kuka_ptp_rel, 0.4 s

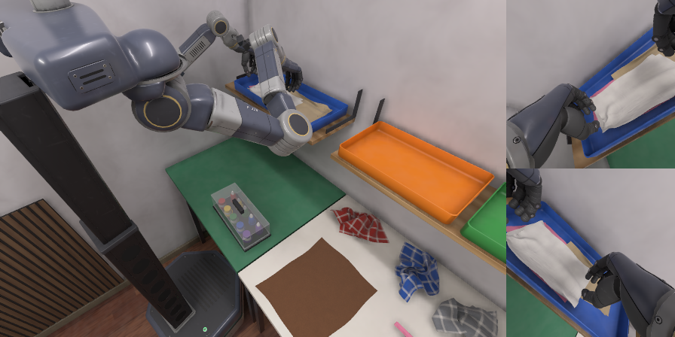R joints 29 63 -63 91 32 -88 44, 589 -127 466, 3 0 -100, 100 -2 3, 19, tips 15 30 124, 21 64 125, 4 64 125, -13 65 121, -27 66 109. L joints 6 54 -31 77 19 -86 14, 629 69 465, 3 0 -100, -97 25 -3, 19, tips 15 -29 124, 21 -64 125, 4 -64 126, -13 -64 122, -28 -66 109. Torso joints 820. Base. Camera -116 -655 915, 50 52 -69, 67 -74 -6

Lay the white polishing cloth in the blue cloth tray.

R: PTP_REL {A1 -0.16, A2 0.67, A3 0.55, A4 0.32, A5 0.11, A6 -0.62, A7 -0.08}
L: PTP_REL {A1 -0.18, A2 0.87, A3 0.29, A4 -0.01, A5 0.26, A6 -0.84, A7 0.04}
L: GRIP(19.8)
